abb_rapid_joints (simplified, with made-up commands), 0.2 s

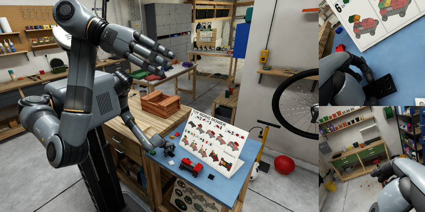R joints 78 17 -12 114 32 -114 101, 537 12 1608, 33 75 -57, 91 -41 -1, 96, tips 17 -13 122, 29 106 123, 6 107 125, -18 107 121. L joints -34 13 -15 101 -31 -78 114, 244 385 821, -1 0 -100, 8 -100 0, 14, tips 17 -25 108, 26 -66 109, 6 -44 66, -13 -41 58. Torso joints 853. Base. Camera 832 -306 1687, -61 65 -46, 75 66 -7
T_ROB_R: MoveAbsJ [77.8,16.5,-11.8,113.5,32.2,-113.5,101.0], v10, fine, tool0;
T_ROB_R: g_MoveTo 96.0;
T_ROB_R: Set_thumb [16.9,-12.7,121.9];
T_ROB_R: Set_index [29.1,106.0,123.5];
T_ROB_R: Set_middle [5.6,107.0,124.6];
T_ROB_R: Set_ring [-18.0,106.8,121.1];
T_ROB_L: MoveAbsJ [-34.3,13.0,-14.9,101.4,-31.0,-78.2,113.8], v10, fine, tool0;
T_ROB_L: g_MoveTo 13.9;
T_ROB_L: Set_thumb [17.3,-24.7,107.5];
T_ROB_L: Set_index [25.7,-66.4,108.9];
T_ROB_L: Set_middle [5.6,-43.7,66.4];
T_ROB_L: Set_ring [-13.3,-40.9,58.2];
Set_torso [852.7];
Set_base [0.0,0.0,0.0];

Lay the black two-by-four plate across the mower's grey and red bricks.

T_ROB_R: MoveAbsJ [77.8,16.5,-11.8,113.4,32.2,-113.5,100.9], v10, fine, tool0;
T_ROB_R: Set_thumb [16.8,-12.7,121.9];
T_ROB_R: Set_index [29.1,105.9,123.5];
T_ROB_L: MoveAbsJ [-34.2,13.0,-14.9,101.1,-31.1,-78.1,113.9], v10, fine, tool0;
T_ROB_L: g_MoveTo 0.0;
T_ROB_L: Set_thumb [18.5,-34.1,104.1];
T_ROB_L: Set_index [24.7,-54.7,103.9];
T_ROB_L: Set_middle [5.6,-44.2,64.0];
T_ROB_L: Set_ring [-13.2,-41.3,57.3];
